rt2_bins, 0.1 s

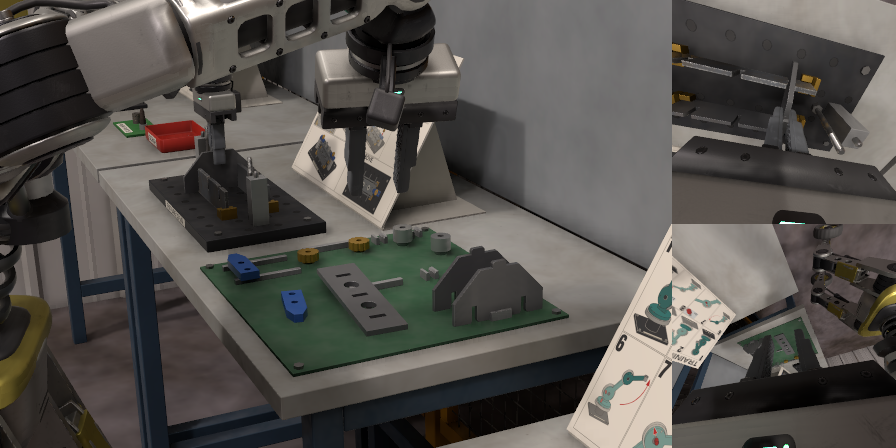R 399 -278 1128, -4 40 -92, -100 -8 1, 30. L 226 700 900, 0 0 -100, -30 96 0, 6. Base. Camera 294 -1198 1395, 7 95 -32, 100 -8 -4

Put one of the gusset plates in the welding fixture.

0 128 128 128 128 128 128 186 128 128 128 128 128 128 255 128 128 128
